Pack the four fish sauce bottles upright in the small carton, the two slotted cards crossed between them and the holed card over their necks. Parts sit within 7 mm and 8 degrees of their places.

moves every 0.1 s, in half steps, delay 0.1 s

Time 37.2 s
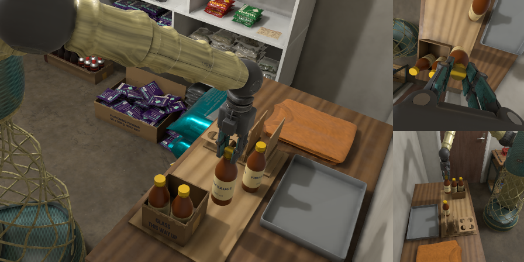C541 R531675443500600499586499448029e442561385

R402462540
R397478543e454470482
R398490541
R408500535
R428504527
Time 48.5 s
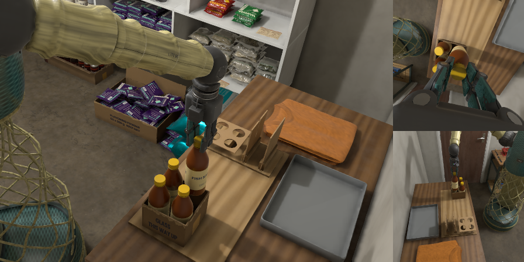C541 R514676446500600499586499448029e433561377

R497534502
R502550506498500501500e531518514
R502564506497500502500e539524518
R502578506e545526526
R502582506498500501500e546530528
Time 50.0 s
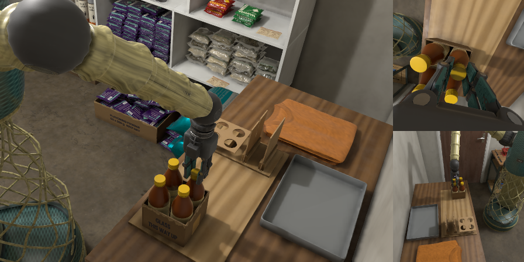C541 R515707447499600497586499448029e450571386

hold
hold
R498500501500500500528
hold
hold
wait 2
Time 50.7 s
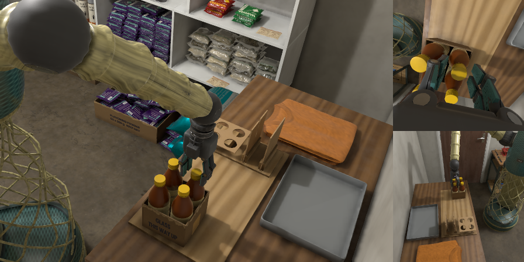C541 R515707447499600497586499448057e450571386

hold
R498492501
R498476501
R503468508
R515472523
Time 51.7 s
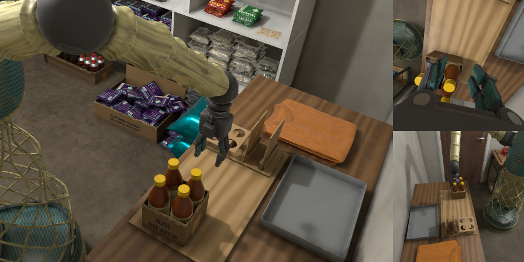C541 R529699465498600496586500448057e460569402

R563498585e548522569
R563498585e546522573
R566498586503502500500
R564500587
R564500587503500498500
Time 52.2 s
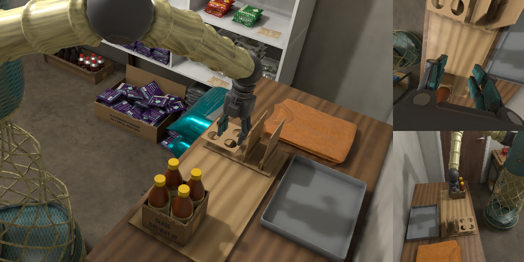C541 R547699489496600498585502448057e473576423

R564500584e537536575
R564502584502500499500
R564506584
R564508584502500499500
R561512579503500498500
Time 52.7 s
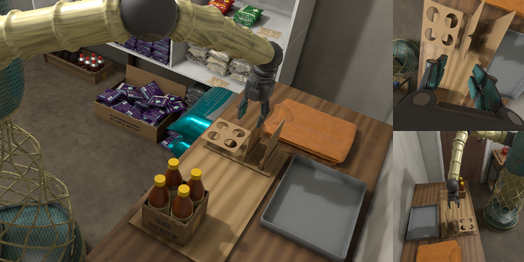C541 R565700512496600499585503448057e483588447

R550520565e523556566
R535522546502500499500
R520518523
R508510507
R502504499
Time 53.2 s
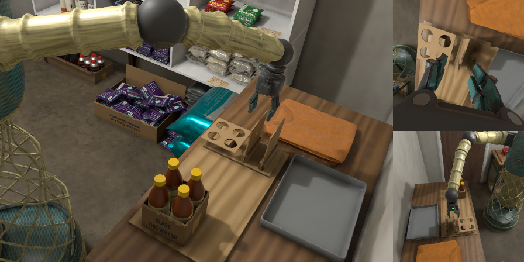C541 R574705523496600501585504448057e487598459

hold
hold
hold
hold
hold
R500500497
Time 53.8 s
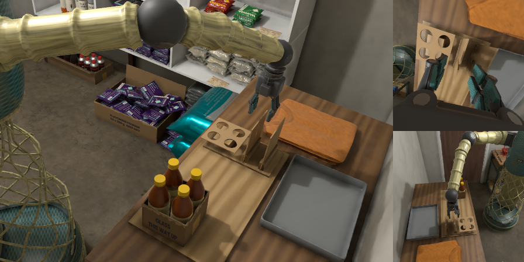C541 R574706523497600501585503448057e487598458

hold
hold
R500498500
hold
R498500501500500500466
R498514501
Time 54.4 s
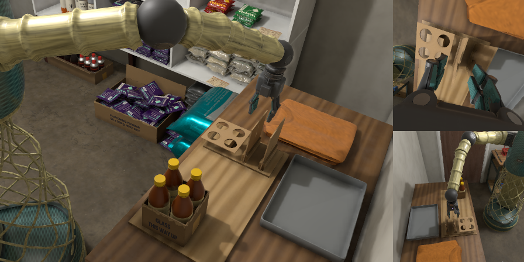C541 R574706523497600501585503448057e487598458

R500532500
R499538498
R497534500
R498520501
hold
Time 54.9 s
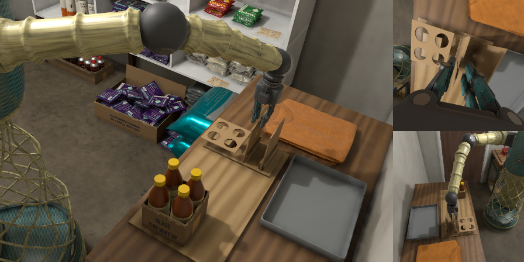C541 R574714522497600501585503448023e488603459

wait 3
R498500501
hold
hold
R500500503499500498476
hold
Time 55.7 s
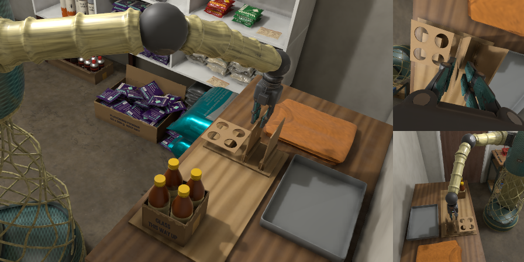C541 R574714523497600501585503448023e488603460

hold
hold
R499496498
R500482500
R500462500
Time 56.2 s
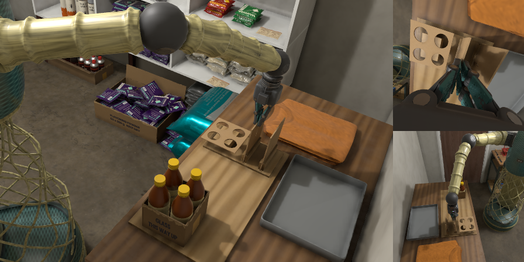C541 R574714523497600500585502448003e487602460

R498436501500502500500e492466486
R497414500500504500500e488454481
R495400496500512500500e484442482
R492396493500522500500
R489396489500530500500
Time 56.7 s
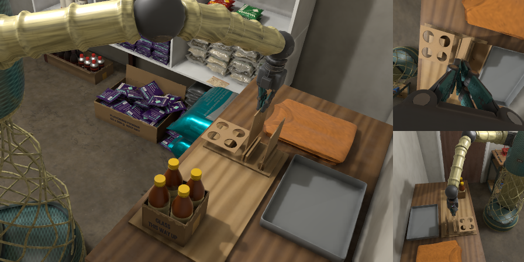C541 R573693522498600501581502442003e484588455

R482398483500534500500
R474402472500534500500e468428464
R465408464500536500500e463428455
R455420451500536500500e457426447
R448432442499536498500e452426444
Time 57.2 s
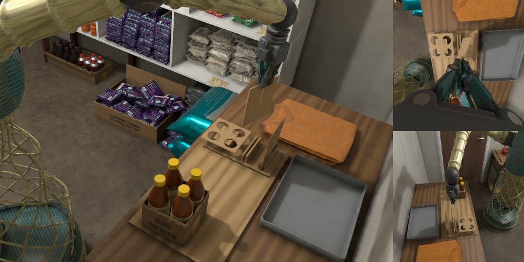C541 R566666515500600501558501419003e473566445

R440450435497536500500e449434436
R434464430498534501500e446440433
R432480424500534500500
R429492421500536500500
R428498422498536501500
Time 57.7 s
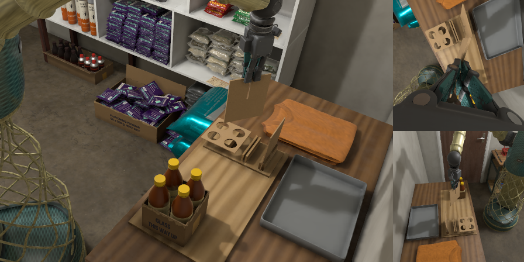C541 R549655496503600501528500404003e458549426

R429500423498536501500e442460441
R429500423498536501500e442464441
R429500421499536498500e437464447
R429500421499536498500e435464451
R429500423498536501500e433466455
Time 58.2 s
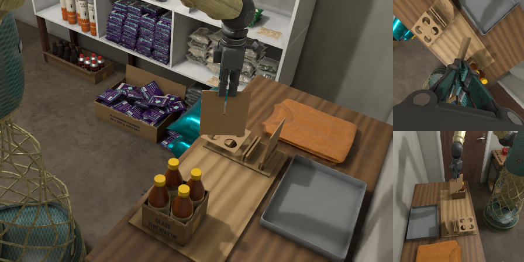C541 R529655474504600500493500400003e440538411

R429500423498536501500e434468460
R429502423497534500500e431468462
R430506425497534500500e433472468
R434514427500532500500e441476475
R447538440500524500500e467488483
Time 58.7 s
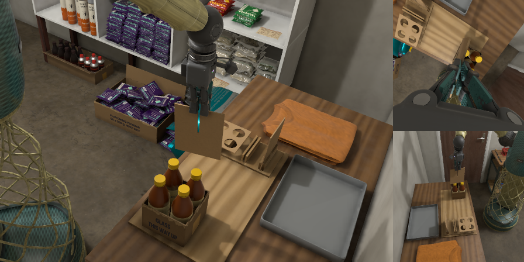C541 R509656453505600498461500408003e421530401

R460564455498514501500e497502492
R477576473498508501500e518512504
R489570486e530514510
R494548495e527510509
R496524501e516506505
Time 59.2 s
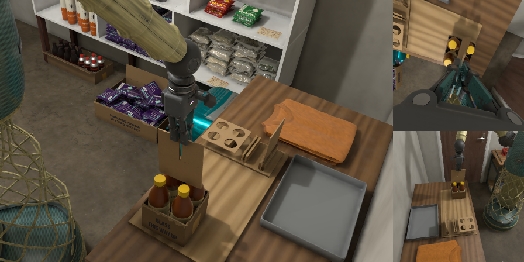C541 R501673444504600497451500413003e425533401

R497508502e507504502
Re501502502
R501500502
hold
hold
